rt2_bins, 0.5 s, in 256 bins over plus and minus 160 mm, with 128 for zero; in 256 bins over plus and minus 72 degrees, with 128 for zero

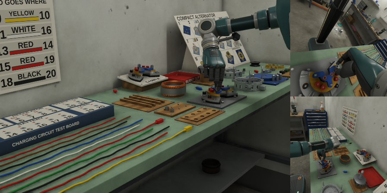R 464 -266 59, -1 1 -100, -69 72 1, 2, tips 15 34 125, 16 59 127, 7 43 74, -10 40 66, -21 39 60. Base. Camera -178 815 368, 66 -71 -27, -74 -67 -4

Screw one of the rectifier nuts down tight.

0 128 129 127 127 128 96 255 129 135 125 129 121 125 128 128 124 128 128 124 129 128 125 128 128 128
